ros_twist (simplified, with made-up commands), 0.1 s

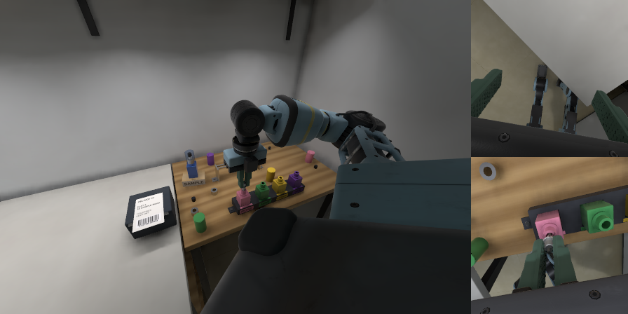R 356 -390 115, 1 0 -100, -56 -83 0, 11. L 442 134 272, 0 0 -100, 0 -100 0, 110. Head -57 34. Camera 184 -74 457, 45 -69 -57, -84 -54 0

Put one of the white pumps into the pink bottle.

right_twist: {linear: {x: -0.001, y: 0.002, z: -0.037}, angular: {x: 0.00, y: 0.00, z: 0.00}}
right_gripper: {position: 0.000}
left_twist: {linear: {x: 0.000, y: 0.000, z: 0.000}, angular: {x: 0.00, y: 0.00, z: 0.00}}
left_gripper: {position: 0.110}
head: {pan: 0.00, tilt: 0.00}
